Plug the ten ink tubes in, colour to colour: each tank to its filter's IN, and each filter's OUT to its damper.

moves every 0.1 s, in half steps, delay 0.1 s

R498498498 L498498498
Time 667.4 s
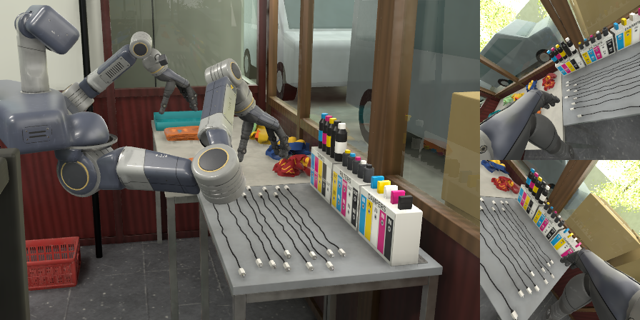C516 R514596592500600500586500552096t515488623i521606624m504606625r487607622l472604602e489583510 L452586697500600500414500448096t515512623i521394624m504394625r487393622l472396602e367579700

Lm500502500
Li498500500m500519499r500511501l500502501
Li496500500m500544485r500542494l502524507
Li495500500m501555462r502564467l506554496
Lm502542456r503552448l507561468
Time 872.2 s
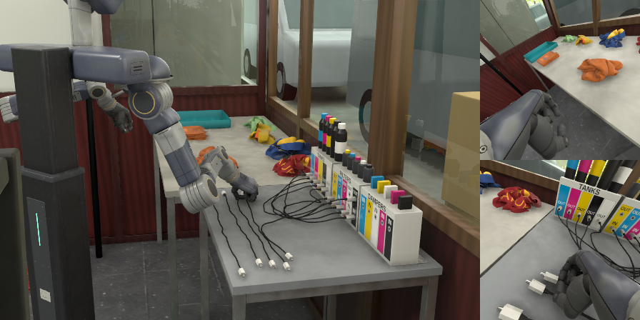C516 R507676727495593537599500514000t517538605i519552606m507543570r490540563l479539557e472634626 L393626783526597496483500401007t518469606i518437608m507456574r490460566l479460559e299595745

Rt502511494i502489494m500500497r500500497l500500498
Rm500500497l500500498
Rt502512494m500500497r500501497l500501498
hold
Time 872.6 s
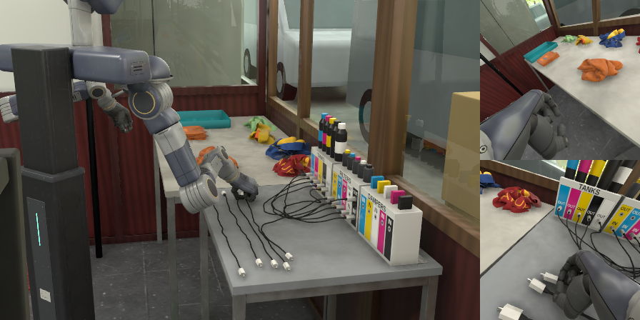C516 R507676727495593537599500514000t517537606i519552607m507544566r490540560l479540554e472634626 L393626783526597496483500401007t518469606i518437608m507456574r490460566l479460559e299595745

R500498498m500501498r500501498l500501498
R502484496e512494500
R508464497502504500500e518490502
R519440492505520505500m500501499r500501499l500501499e514494514
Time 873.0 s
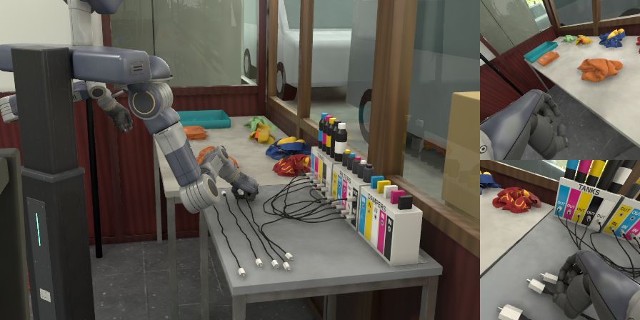C516 R507675727495593537599500514000t517537606i520552608m507544564r490541557l478541552e473634625 L393626783526597496483500401007t518469606i518437608m507456574r490460566l479460559e299595745

R532424486509538511500e515496526
R546420476510552515500e520494531
R559422465512560518500t502515491i502486491r499501499e528488534
R572434457514564518500t503518490i503484489e531484528
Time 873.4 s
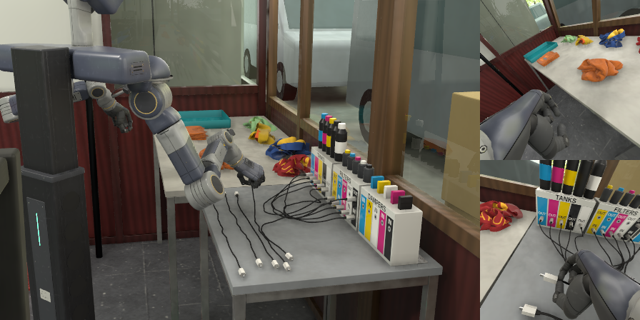C516 R514660724498590543599507489000t517537606i520552608m507545563r490542556l478542551e476633630 L393626783526597496483500401007t518469606i518437608m507456574r490460566l479460559e299595745

R579448450514564516500t503520488i504482487e531482524
R584464446512564516500e530480520
R588476445512564518500t502516491i503486491m500500499r500501499l500500499e530478520
R590488445514564518500t502512493i502488493e530478520
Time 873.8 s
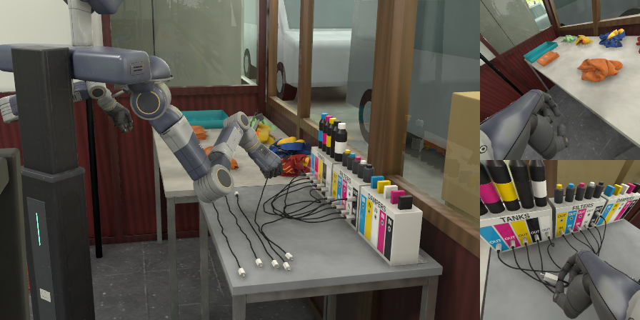C516 R532648714510586550581523445000t517538606i519552607m507545563r490543556l478542551e483629635 L393626783526597496483500401007t518469606i518437608m507456574r490460566l479460559e299595745

R587498449514564518500t503514492i503487492e531476522
R585506454512564518500e533472528
R581512464512562516500t502514492l501500501e532468532
R568516475510556513500t503517490i504485489r500500501
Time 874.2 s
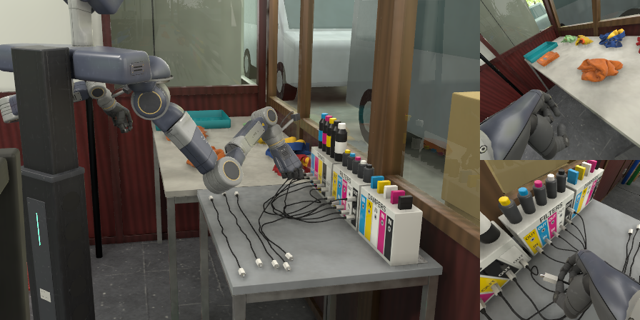C516 R552647703523583551542539418000t517537606i519552608m507545562r490543555l478542550e489624639 L393626783526597496483500401007t518469606i518437608m507456574r490460566l479460559e299595745

R550516484509546511500t503519488i504483487m500500501
R535512492505530507500t504521486i505481485
R527510495504516502500
R516506498t503517490i503484489m500500499r500500499l500500499
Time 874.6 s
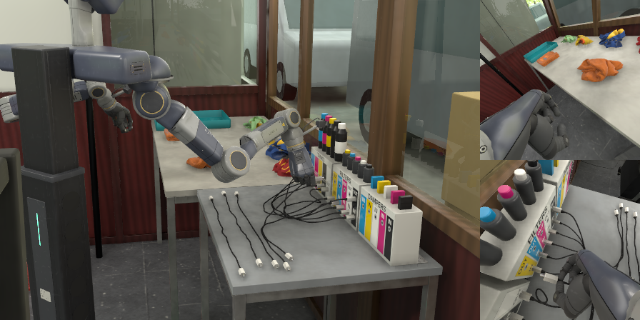C516 R564651700532583546508546412000t517538606i519552608m507545563r490543556l478542551e494618646 L393626783525597496483500401007t518469606i518437608m507456574r490460566l479460559e299595745

R508502499t502512493i502488493
hold
hold
hold
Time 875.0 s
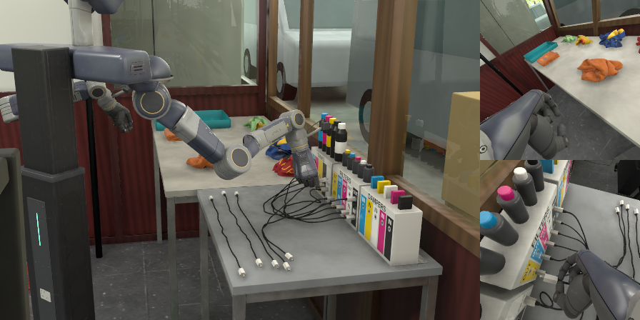C516 R567652700533582546506547412000t517537606i520552608m507545562r490543555l478542550e495617647 L393626783526597496483500401007t518469606i518437608m507456574r490460566l479460559e299595745

R516502500498500516500
R530506502496500530500
R526502503497500522500t503514492i502487491m500500501l500500501
R512498502t503516490i502484489
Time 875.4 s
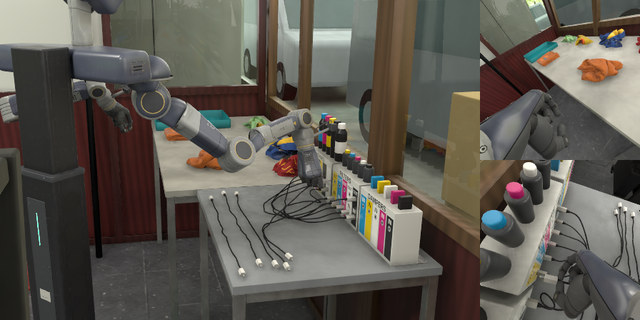C516 R569652700527585545502547412000t517538606i520552608m507545562r490543555l478542550e500610652 L393626783526597496483500401007t518469606i518437608m507456574r490460566l479460559e299595745

R506496499i503485489
R504498499t502513493i502488492
R506498501
R508498501
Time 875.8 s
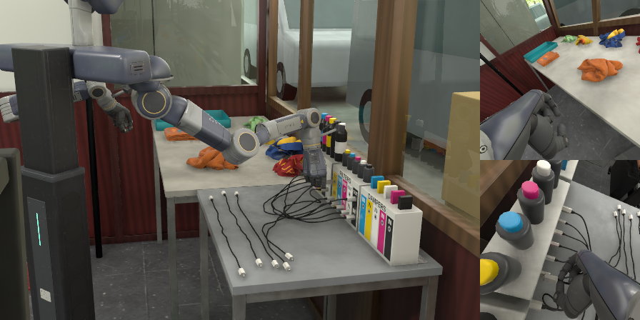C516 R572653701521587545499546411000t516538606i519552608m507545563r490543555l478542551e501607654 L393626783526597496483500401007t518469606i518437608m507456574r490460566l479460559e299595745

R508498501500500498500t503514492i502486491
R510496501501500494500t504516490i503484489
R510494501501502494500t505519488i504482487
R512492502503502494500t505521486i504480484
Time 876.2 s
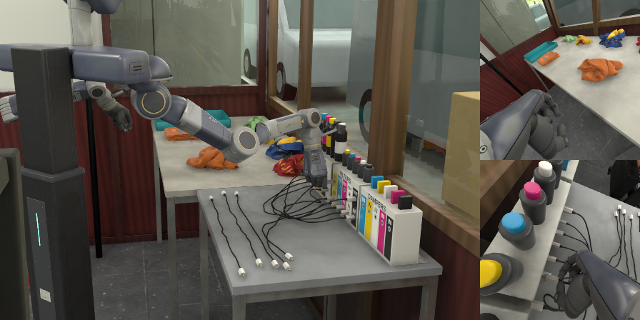C516 R573653701522587544499546411000t515538606i519553608m507545563r490543555l478542551e501606655 L393626783526597496483500401007t518469606i518437608m507456574r490460566l479460559e299595745

R514492502503502494500t506523484i505478482
R514492502501502494500t507525482i506476480
R512492502
R512492502501500496500
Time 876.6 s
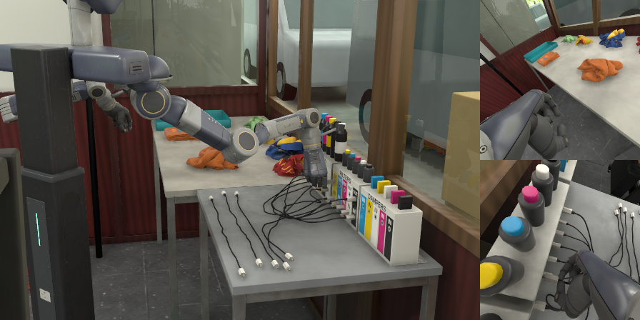C516 R574652701525586544498546411000t515539606i519553608m507545563r490543555l478542551e501607655 L393626783526597496483500401007t518469606i518437608m507456574r490460566l479460559e299595745

R512494500
hold
hold
R512492500502500496500
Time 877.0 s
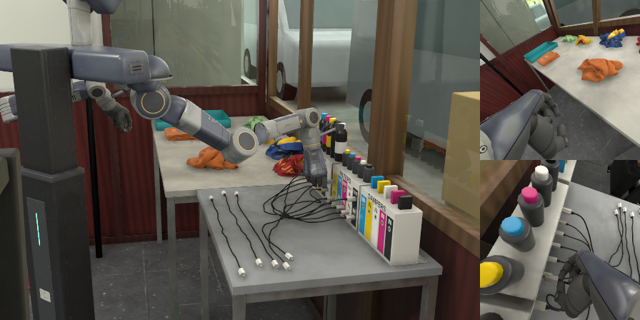C516 R574652701526586544498546411000t515539606i519553608m507545563r490543555l478542551e501607655 L393626783526597496483500401007t518469606i518437608m507456574r490460566l479460559e299595745

R514492500503500494500
R518492500501502492500
R522490503501504490500
R526490505504504488500
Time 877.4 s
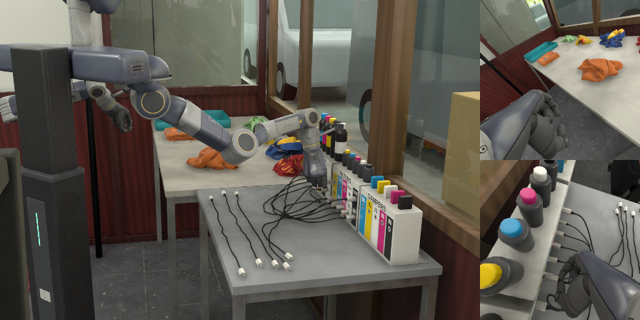C516 R574652701528585544498547412000t515539606i519553608m507545563r490543555l478542551e501607654 L393626783526597496483500401007t518469606i518437608m507456574r490460566l479460559e299595745

R530490504504502488500
R534490502
R532488504501500494500
R536488505
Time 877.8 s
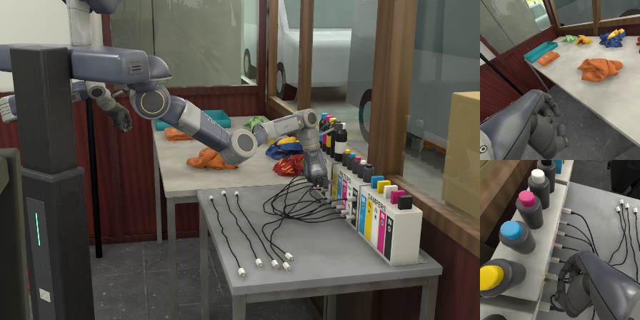C516 R575652701532584544498547412000t515540606i519554608m507545563r490543555l478542551e501608654 L392626783526597496483500401007t518469606i518437608m507456574r490460566l479460559e299595745

R540488505
hold
hold
hold
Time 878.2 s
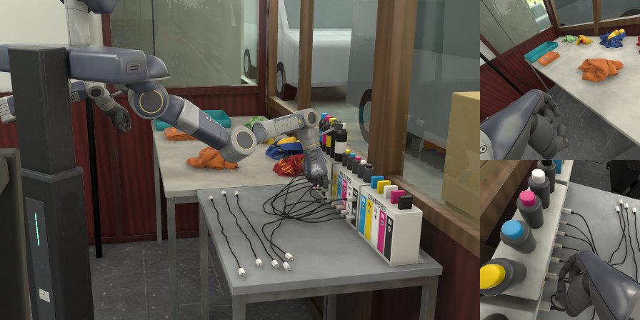C516 R575652702532584544497547412000t515541606i519555608m507545563r490543555l478542551e501607656 L392626783526596496483500401007t518469606i518437608m507456574r490460566l479460559e299595745

R516490498
R499492494i506475481r500500501
R495492493t505516489i504481487m500499503r500499502l501499502
R495492493t503502496i501495496m500498507r500499504l501499503
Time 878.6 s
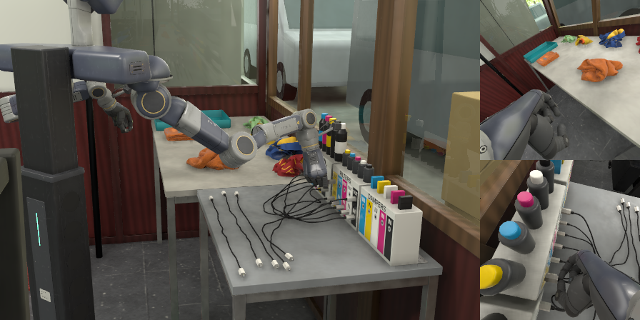C516 R575652701534583545499548412000t515541606i519555608m507545563r490543556l478542551e500609653 L394626783525597496483500401007t518469606i518437608m507456574r490460566l479460559e300595745

Rt503492501i499507499m499499507r500498508l501498507
Rt503491501i499509499m499500505r500499505l500499504
Rt503491502i499509500
Rt501494500i499504501m500500502r500500502l500500502
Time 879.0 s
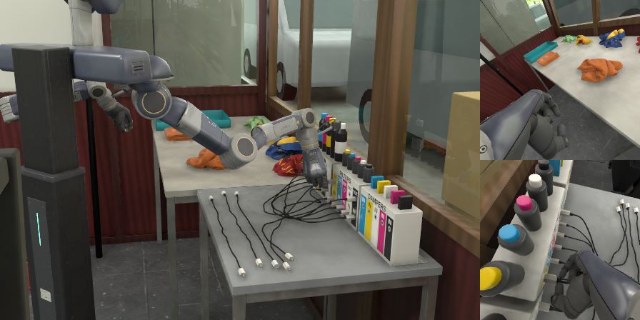C516 R575651701534583545499548412005t517533607i518561607m506544570r490541563l478540557e500610652 L393626783526597496483500401007t518469606i518437608m507456574r490460566l479460559e299595745

Rt500499499m500500502
Rt499502499i500499500m500500502r500500502
Ri500499500m500500502r500500502
R496496498m500500502l501499501
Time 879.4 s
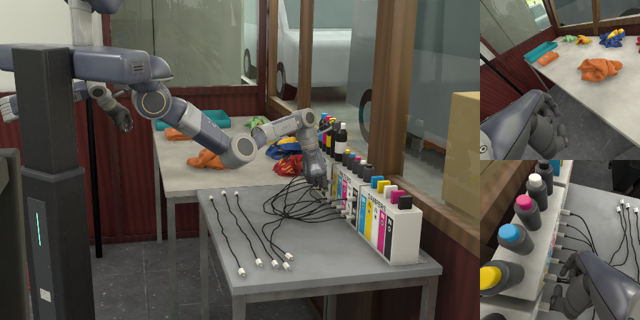C516 R575651701534583545499548412008t518531606i518564608m506544572r490541565l478540558e499610653 L393626783525597496483500401007t518469606i518437608m507456574r490460566l479460559e299595745

R485488492m500500502r500499501e500504486
R471480488500498500500
R457476490499486496500
R442476497495470491500
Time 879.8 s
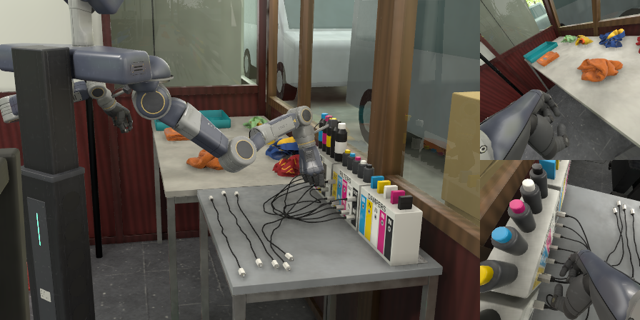C516 R571648700534583545501547412007t517532606i518563608m506543574r490540566l479539559e499612650 L393626783525597496483500401007t518469606i518437608m507456574r490460566l479460559e299595745

R425484504489456489500
R410492512488448486500
R400500523488444484500e458544462
R395506533488444484500e458538466
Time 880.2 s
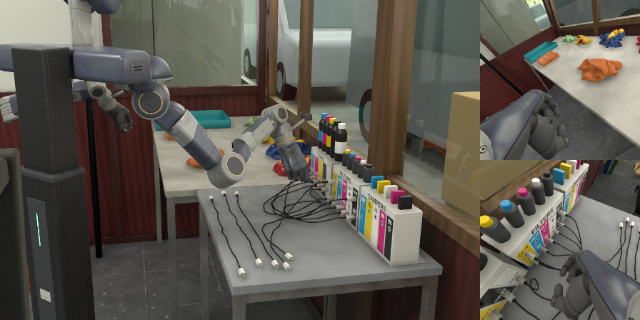C516 R553646702525583549535539415007t517532606i518563608m506543574r490540566l479539559e492622641 L393626783525597496483500401007t518469606i518437608m507456574r490460566l479460559e299595745

R394514537488444486500e457536476
R396520539490446487500e456532480
R398524543490446487500e458528482
R399528545488446484500e462524485
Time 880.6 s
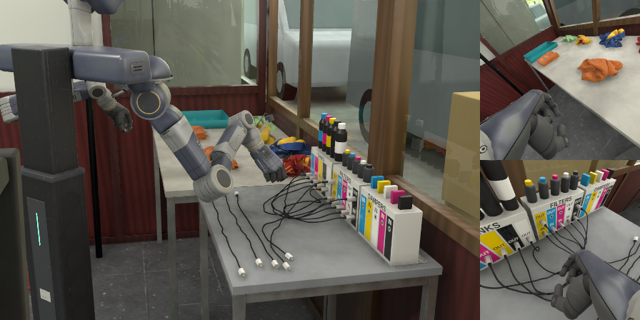C516 R530650710514586550571526435007t517532606i518563608m506543574r490540566l479539559e482630635 L393626783525597496483500401007t518469606i518437608m507456574r490460566l479460559e299595745

R406534542488444484500e464522485
R412538541488444486500e468516484
R424540539490444487500e478510481
R437540534490444485500e489504478
